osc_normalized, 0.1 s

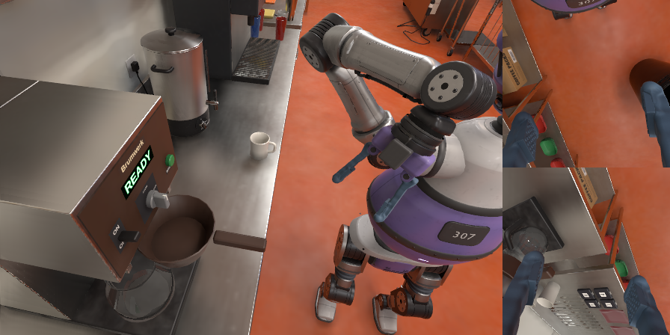R 346 -384 445, 18 -36 -91, 63 76 -18, 80. L 306 -39 501, 0 0 -100, 0 100 0, 100. Camera 701 -527 831, -70 -11 -71, -18 98 3

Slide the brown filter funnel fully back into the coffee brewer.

[0.051, -0.061, -0.022, -0.041, -0.037, -0.093, -0.52, 0.000, 0.000, 0.000, 0.000, 0.000, 0.000, -1.00]
